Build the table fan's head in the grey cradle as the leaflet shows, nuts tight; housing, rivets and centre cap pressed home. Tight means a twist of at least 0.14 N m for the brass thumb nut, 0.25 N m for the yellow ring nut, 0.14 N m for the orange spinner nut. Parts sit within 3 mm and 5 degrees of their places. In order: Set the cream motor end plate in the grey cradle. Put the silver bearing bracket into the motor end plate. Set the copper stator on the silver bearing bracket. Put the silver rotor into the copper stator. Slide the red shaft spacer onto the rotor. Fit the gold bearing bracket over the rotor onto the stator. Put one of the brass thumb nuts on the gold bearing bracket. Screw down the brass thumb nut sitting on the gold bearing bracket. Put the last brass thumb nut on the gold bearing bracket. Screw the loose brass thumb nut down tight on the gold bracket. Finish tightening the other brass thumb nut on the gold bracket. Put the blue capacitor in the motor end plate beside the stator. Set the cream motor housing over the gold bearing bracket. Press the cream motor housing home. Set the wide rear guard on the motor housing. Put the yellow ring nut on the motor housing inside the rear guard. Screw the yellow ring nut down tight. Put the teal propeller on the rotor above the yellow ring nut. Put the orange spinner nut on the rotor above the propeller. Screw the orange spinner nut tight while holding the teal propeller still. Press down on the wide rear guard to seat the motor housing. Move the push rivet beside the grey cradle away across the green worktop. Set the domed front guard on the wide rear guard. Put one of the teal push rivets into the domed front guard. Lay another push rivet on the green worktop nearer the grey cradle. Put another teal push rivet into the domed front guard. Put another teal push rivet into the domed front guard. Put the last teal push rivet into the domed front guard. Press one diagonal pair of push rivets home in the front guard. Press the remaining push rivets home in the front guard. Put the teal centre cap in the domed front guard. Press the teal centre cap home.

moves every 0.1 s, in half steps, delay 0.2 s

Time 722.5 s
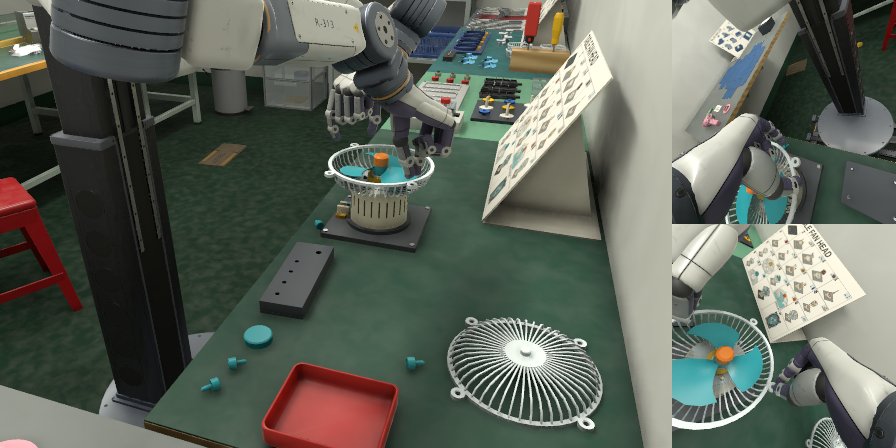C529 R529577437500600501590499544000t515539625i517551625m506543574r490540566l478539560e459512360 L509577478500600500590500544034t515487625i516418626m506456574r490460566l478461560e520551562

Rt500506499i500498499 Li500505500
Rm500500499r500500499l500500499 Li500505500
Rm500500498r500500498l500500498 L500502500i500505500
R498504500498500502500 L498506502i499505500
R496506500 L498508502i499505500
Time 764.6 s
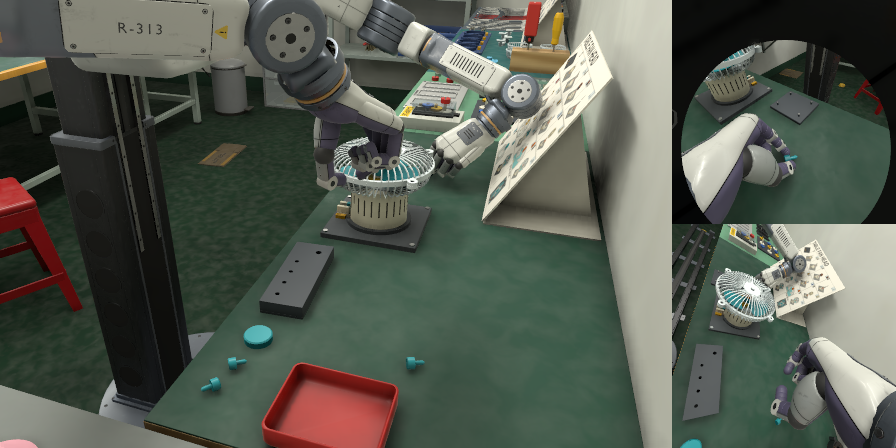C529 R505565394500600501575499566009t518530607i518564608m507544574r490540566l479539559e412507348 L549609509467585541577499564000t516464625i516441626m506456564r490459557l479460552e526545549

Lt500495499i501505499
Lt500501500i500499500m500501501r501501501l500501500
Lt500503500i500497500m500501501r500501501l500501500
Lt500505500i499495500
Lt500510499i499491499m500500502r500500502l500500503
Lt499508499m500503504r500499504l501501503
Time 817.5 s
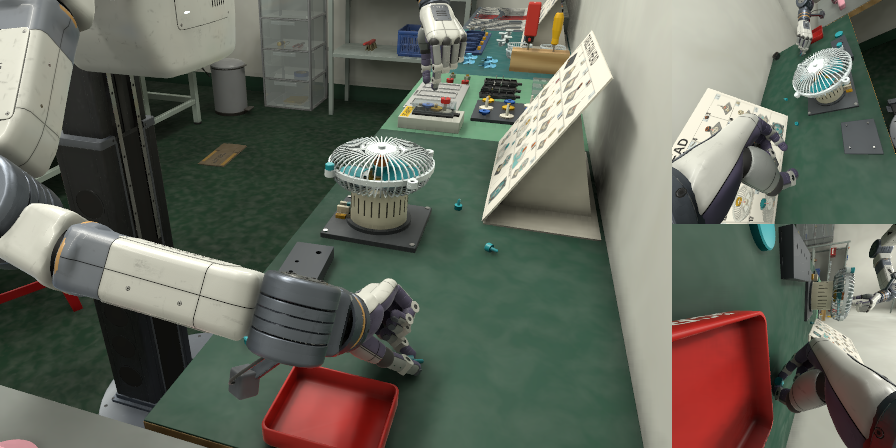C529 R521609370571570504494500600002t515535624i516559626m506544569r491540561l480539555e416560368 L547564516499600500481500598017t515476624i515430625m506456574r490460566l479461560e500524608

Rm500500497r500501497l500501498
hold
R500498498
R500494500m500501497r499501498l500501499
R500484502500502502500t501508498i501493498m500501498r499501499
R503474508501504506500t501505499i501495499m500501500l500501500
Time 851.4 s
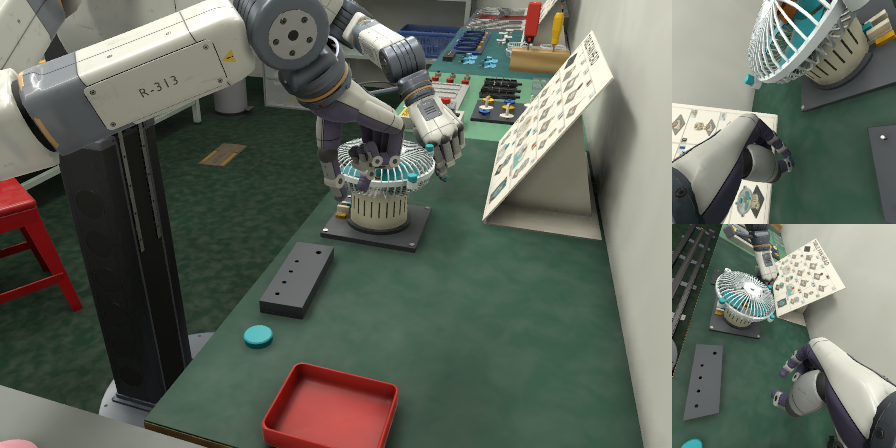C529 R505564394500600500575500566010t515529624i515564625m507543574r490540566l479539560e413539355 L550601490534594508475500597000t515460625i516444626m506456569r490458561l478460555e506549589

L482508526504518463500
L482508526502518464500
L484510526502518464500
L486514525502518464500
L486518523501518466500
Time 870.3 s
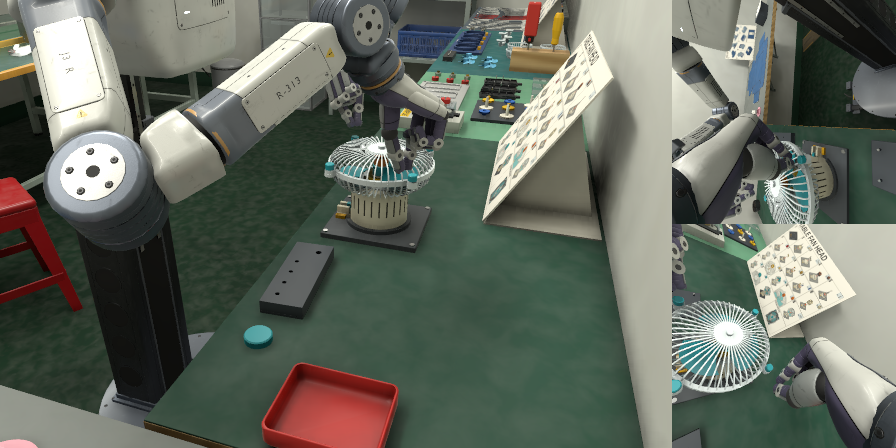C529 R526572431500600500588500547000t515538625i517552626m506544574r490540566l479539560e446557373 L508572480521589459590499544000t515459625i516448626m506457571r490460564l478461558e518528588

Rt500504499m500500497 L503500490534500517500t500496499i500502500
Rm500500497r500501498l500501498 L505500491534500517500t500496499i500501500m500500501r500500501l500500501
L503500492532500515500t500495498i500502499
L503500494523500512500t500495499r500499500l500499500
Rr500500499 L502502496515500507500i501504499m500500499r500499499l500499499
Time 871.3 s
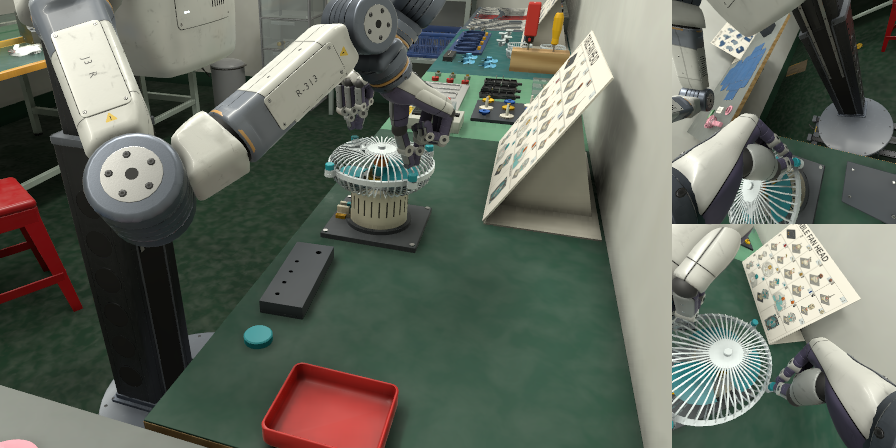C529 R529573437500600500590500544000t515540625i517551626m507544571r490541562l478540557e450559377 L509573478500600500590500544000t514459625i517448626m506457571r490459563l478460557e530526566

Rt500503498 Ll501500501
hold
Li500501499
Lt500497498m500500501
Lr500501501
Lt500498499i500499500m500500501l500500501
Lm500500501
Lt500496499m500500501r500500501
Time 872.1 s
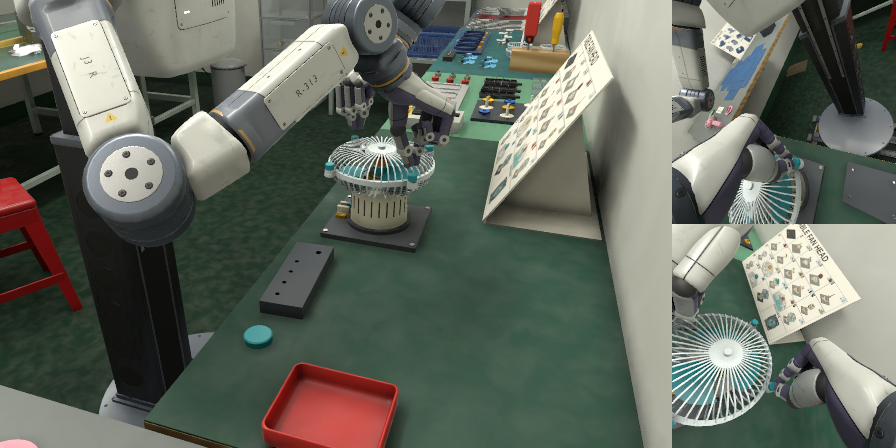C529 R529573437500600500590500544000t515539624i517551625m507544571r490541562l478540557e450559377 L509573478500600500590500544000t514461625i517450625m506457572r490459564l479460558e530526566

Lt500496499
hold
Lm500500501
hold
Lt500497499l500501501
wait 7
Ri500498499
Ll500500499
hold
R502502500t500503499 L500502500
R502506500r500500501 L500504500
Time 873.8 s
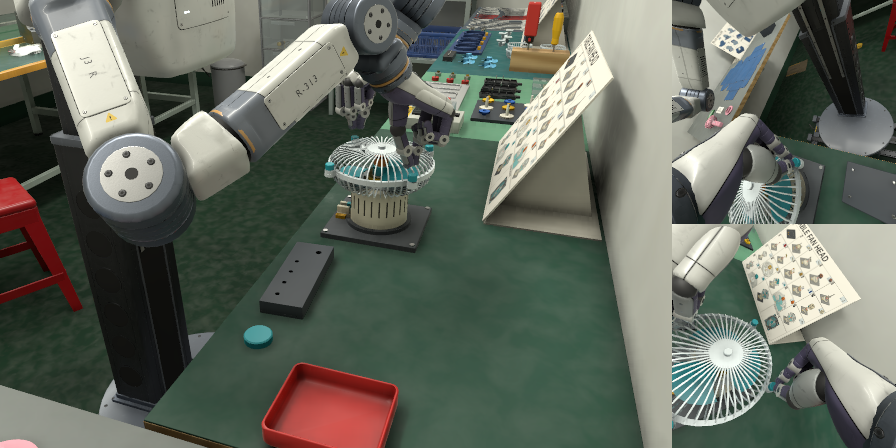C529 R529573437500600500590500544000t515538624i517549625m507544571r490541562l478540557e450559377 L509573478500600500590500544000t514462625i517450625m506457574r490460565l478461559e530526566

R502510500i500501500m500500501 L500510500
R502514498 L498514500
R500514498 L498514500
R500512500 L500510500
R500508500i500501500 L500506500
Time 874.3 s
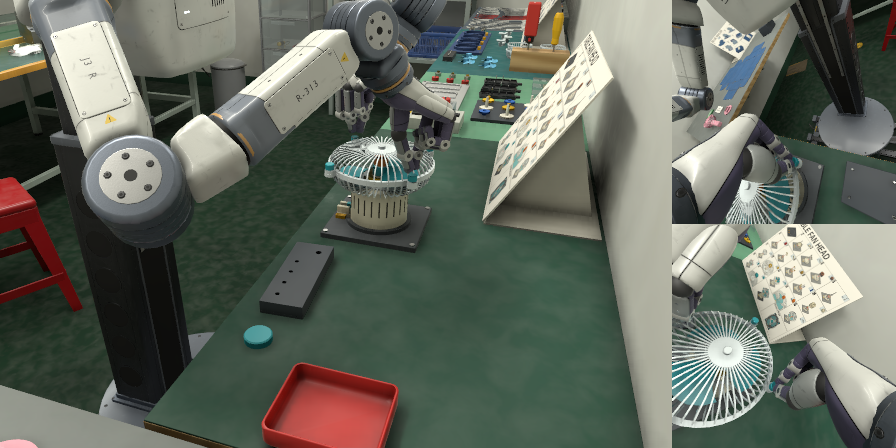C529 R529575436500600500590500544000t515537624i517549625m507544571r490541563l478540557e450559377 L508575478500600500590500544000t514462625i517450625m506457574r490460565l478461559e530527566

hold
hold
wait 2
R500502500t500505499 L500502500
R500506500 L500508500
R500512500i499500500 L500514500
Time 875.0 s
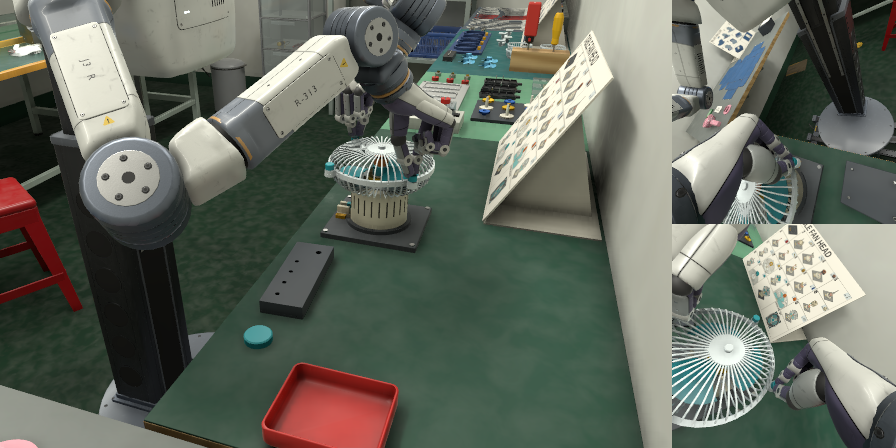C529 R529577436500600500590500544000t515537624i517549625m507544571r490541563l478540557e449560377 L508576478500600500590500544000t514462625i517450625m506457574r490460565l478461559e529527566

R500516500t500506499i500498499 L500516500
R500518500t501506499m500500499 L500516500t501496499i500499500
R500520498i501497499r500500499 L502518500t501495499
R502522498
R500522500 L502518502i500499500
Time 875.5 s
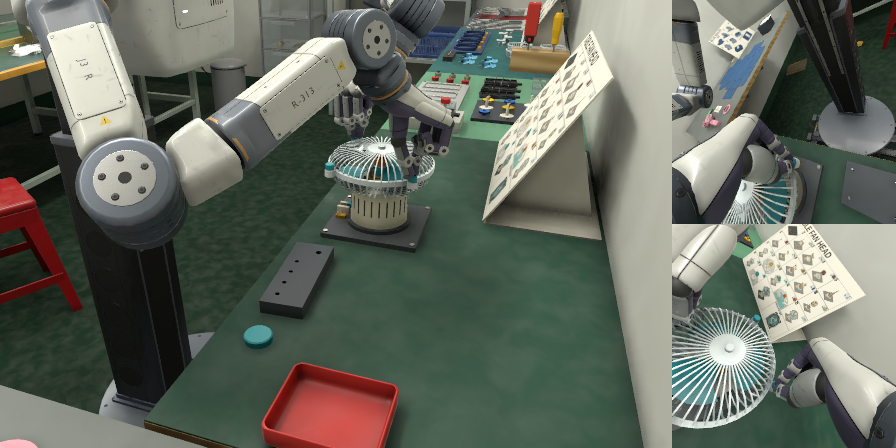C529 R529577436501600500590499544000t514538625i517549625m507544571r490541563l478540557e448560377 L508577478501600499590500544000t514462625i517451625m506457574r490460565l478461559e529528566

R500522500 Lt501496499
R500524500 Lt501495499
hold
hold
L504520500
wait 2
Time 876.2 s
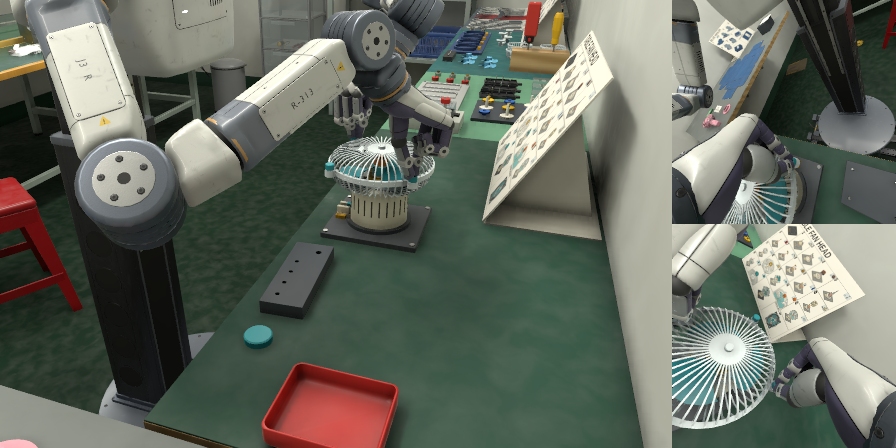C529 R529577436501600500590499544000t514538625i517549625m507544571r490541562l478540557e448561377 L508577478501600499590500544000t514462625i517451625m506457574r490460565l478461559e529528566

hold
R500522500i500497499 L502516502i499499500l501500500
R500516500t501504499m500500504r500499504l501499503 L504510502502498502500t501497500r500500501l501500501
R498504500500498502500t501505498i501495498m500500502r500500502l501499502 L506500499502496502500t501497499
R494492501500494502500m500500501r500500501l501500500 L510488497502494502500
R486480505500484502500t501505499m500500498r500501498 L518476494500486500500t501498499
R475472509500474500500t501504499i499501500 L525468491500474500500t501497499
R467474511500466500500 L529474489500466500500t501496499
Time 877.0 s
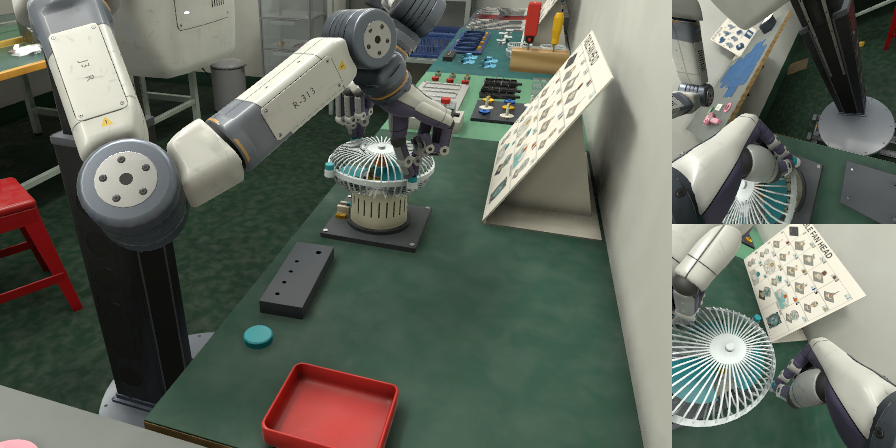C529 R529577436500600500589500546000t514538625i518548625m507544573r490540565l479539559e448560377 L509577478500600500589500546000t514462625i517450625m506457574r490460566l479461560e529528566

R463484512500462502500m500500501r500500501l500500501 L535486489500462500500r500500499
R465492513500460502500 L539494486500462500500l500500499
R465498513500460500500 L541498486500460500500
R463500514500460500500m500500501 L539500486500460500500
R461500514500460502500 L537500486500460500500e497490514
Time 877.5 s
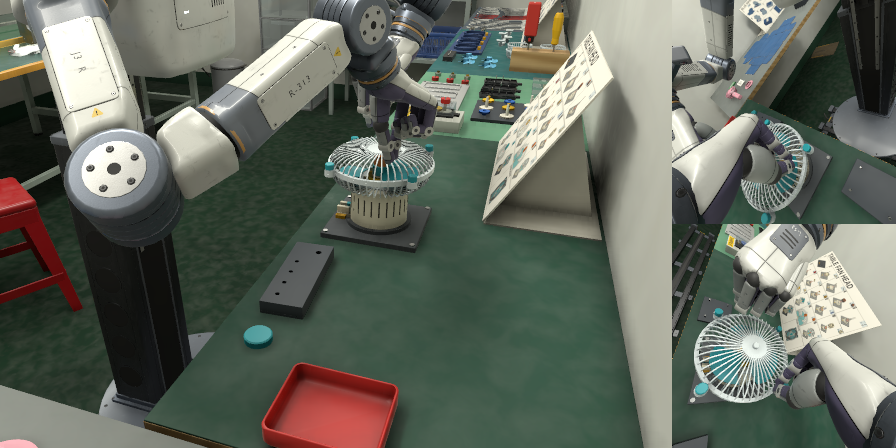C529 R521572439500600500572500569000t514537625i517548625m507543572r490541564l479540558e448556373 L517571475500600501572500569000t514462625i517451625m506457574r490460566l479461560e529525570

R463500514500460502500 L537500486500460500500
R463502512502462502500 L537502486500460498500
R463502512502462502500i500501500 L537502486500460498500
R461502514500460502500 L537502486500460500500
R463502514500460502500t501504499 L539502488500462500500
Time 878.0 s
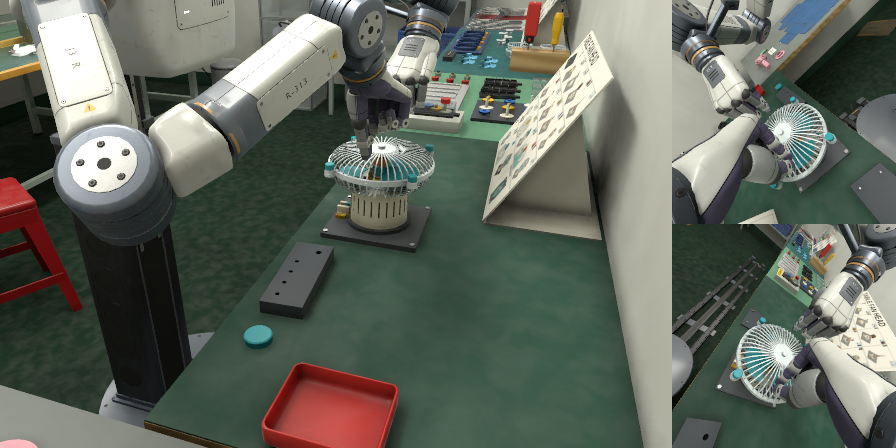C529 R511572443500600500544500590000t514537625i517548625m507543573r490541564l479540558e446555371 L527571472500600501544499590000t514462625i517451625m506457574r490460565l479461559e528524572

R463504514500460502500i500502500 L539504488500462500500i500499500
R465508513500462500500 L537508488500462498500
R469510511500466500500 L531512489500466498500t501497499
R477512508500476500500t500503499 L521514490500476500500
R486510505500486502500 L514512495500486500500e502498498
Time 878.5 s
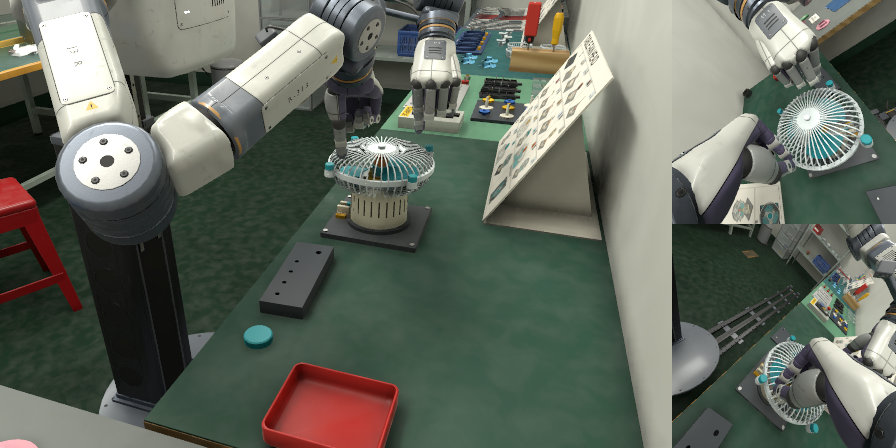C529 R502572446499600500510500599000t515537625i517549625m507543573r490541564l479540558e447555371 L536572469499600501510499599000t514462625i517451625m506457574r490460565l479461559e528523572

R494506503500494502500
R498502500 L502502500500498498500t500496499m500500499
hold
R500500500500500500500t501504499
Lt501496499
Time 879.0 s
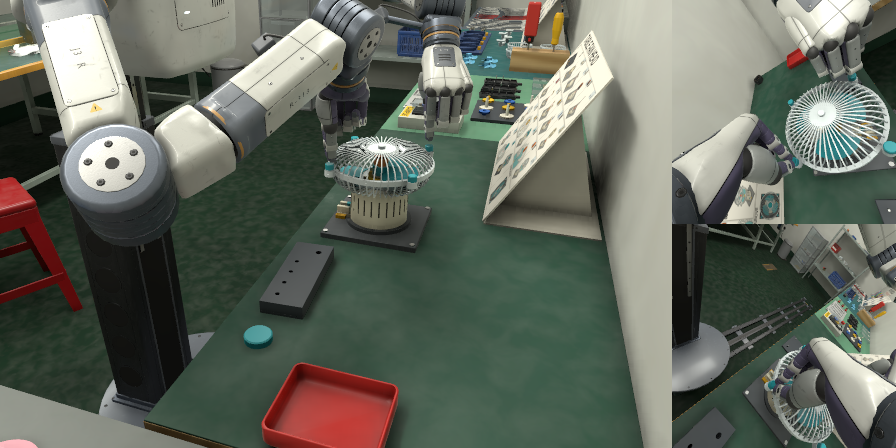C529 R498574447499600500498500600000t514537625i517549625m507543573r490541564l479540558e447555372 L540574467499600501498499600000t514462625i517451625m506457574r490460565l479461559e528523572

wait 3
Lt501497499
hold
hold
Rt500503499
Lt500496499i500499500r500500499
Ll500499499
Rm500500499 Lm500500499
Rt501504499
hold
Rl500500499
hold
Li500498500
Lt501497499
hold
Rt500503499
hold
Lt500496499
Li500499500
Rr500500499 Lr500500499
R498502500 L500504500498500500500
R498504502500500498500 L500508500i500498500
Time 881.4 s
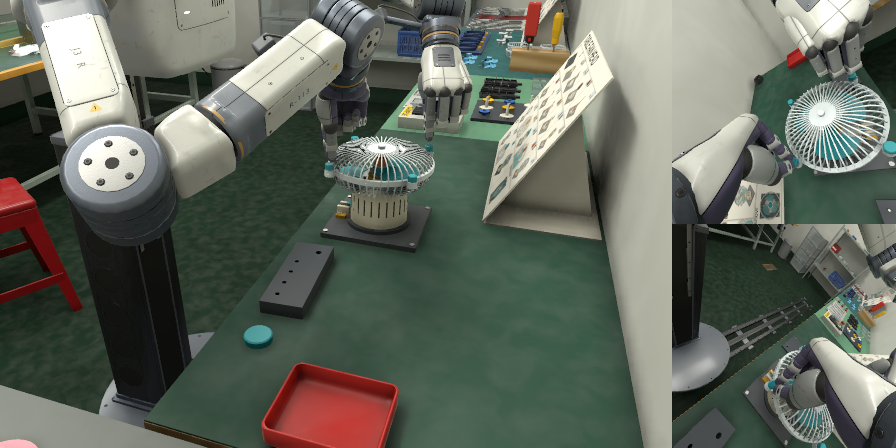C529 R498574447499600500498500600000t514537625i517549625m507543572r490541564l479540558e447555372 L540574467500600501498499600000t514462625i517451625m506457572r490460565l479460558e528523572

R498508504 L500510500
R500510504500500498500 L500510500
R500510502m500500499 L500508498t501497499
R500508500
hold
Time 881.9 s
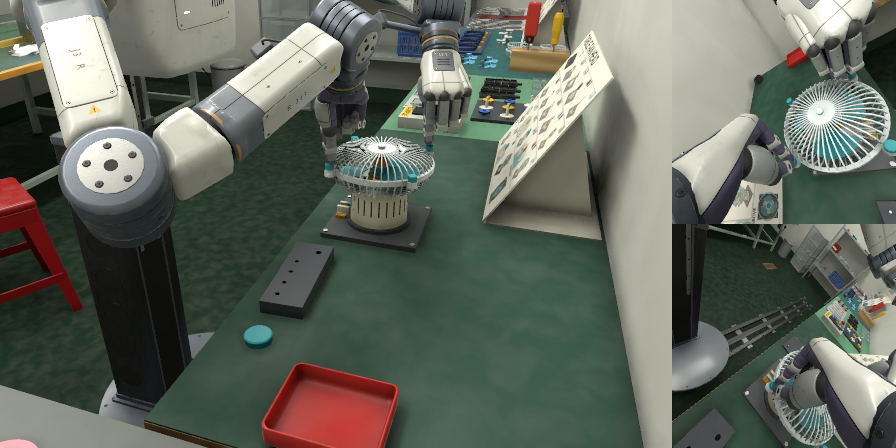C529 R498576448500600500498500600000t514537625i517549625m507543572r490541564l479540557e447556372 L540576467500600500498500600000t514462625i518451625m506457572r490460564l479460558e528524572

hold
Rt501504499i500501500
Lt500496499m500500499
Rt501505499
Ll500500499
R500504500 L500504500
R500510500 L500510500
R500514500i499500500m500500501 L500514500
R500516500 L500516502t501496499i501503499
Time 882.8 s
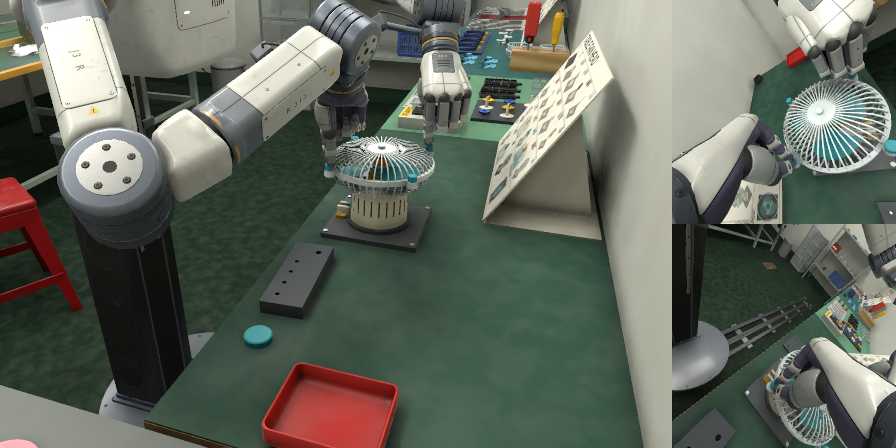C529 R498577448500600500498500600000t514538625i517549625m507543571r490541564l479540557e446556372 L540577467500600500498500600000t514462624i518451625m506457571r490460564l478460557e528524572

R500516500t501506499i500496499 L500520502500500500500t501495499r500499499
R502518498m500500499 Lm500500499
Rr500500499l500500499 L500520502i500503499
R502518498 L500522502t501494499
Li500504499
